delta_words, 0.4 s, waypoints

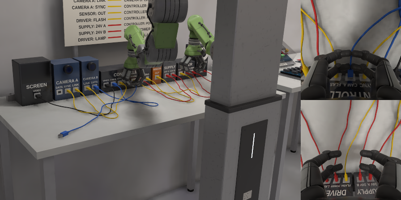R 231 477 1986, -1 100 0, -84 -1 -55, 40, tips 19 -28 130, 18 28 131, -18 28 130, -18 -28 131. L -71 518 1854, -1 100 1, -81 0 -59, 0, tips 18 8 131, 18 -6 132, -18 -9 131, -18 8 131. Base. Camera 551, 1 30 95, 100 -2 0

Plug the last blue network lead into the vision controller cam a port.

R down 1 away 1 tipaway 0 close 1t500500500i500500500m500500500r500500500 L left 7 up 3 away 8 tipaway 0t500495497i500507496m500506497r500494497 B500500500
